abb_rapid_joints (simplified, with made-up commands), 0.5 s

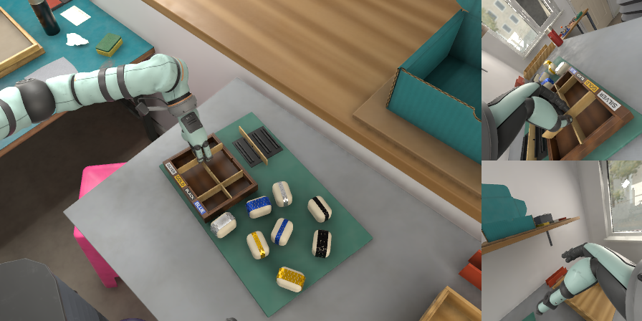R joints -47 111 74 140 -154 68 -48, 451 -254 400, 69 56 -45, 67 -73 12, 81, tips 13 -10 103, 18 89 104, 3 90 105. L joints 43 49 -27 80 119 -90 -34, 522 238 47, 0 -7 -100, -18 98 -7, 3, tips 13 -31 104, 18 -45 105, 4 -46 105. Torso joints 250. Base. Camera 406 -331 863, 20 52 -83, 90 -43 -6
T_ROB_R: MoveAbsJ [-46.7,111.3,73.9,140.1,-154.5,68.4,-47.9], v10, fine, tool0;
T_ROB_R: g_MoveTo 80.6;
T_ROB_R: Set_thumb [12.6,-10.3,103.3];
T_ROB_R: Set_index [17.8,89.0,104.3];
T_ROB_R: Set_middle [3.4,89.6,105.3];
T_ROB_L: MoveAbsJ [42.7,48.8,-26.7,80.1,119.3,-89.8,-34.0], v10, fine, tool0;
T_ROB_L: g_MoveTo 2.5;
T_ROB_L: Set_thumb [12.5,-30.7,103.7];
T_ROB_L: Set_index [17.9,-45.3,104.8];
T_ROB_L: Set_middle [3.8,-46.2,105.1];
Set_torso [250.3];
Set_base [0.0,0.0,0.0];

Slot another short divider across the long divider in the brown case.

T_ROB_R: MoveAbsJ [-46.7,111.2,74.0,140.1,-154.5,68.4,-47.9], v10, fine, tool0;
T_ROB_L: MoveAbsJ [44.2,49.8,-27.6,81.1,119.4,-90.8,-31.5], v30, fine, tool0;
T_ROB_L: g_MoveTo 1.0;
T_ROB_L: Set_thumb [13.0,-32.2,104.8];
T_ROB_L: Set_index [17.9,-42.7,105.7];
T_ROB_L: Set_middle [3.8,-41.2,105.1];
Set_base [0.1,-0.1,0.0];
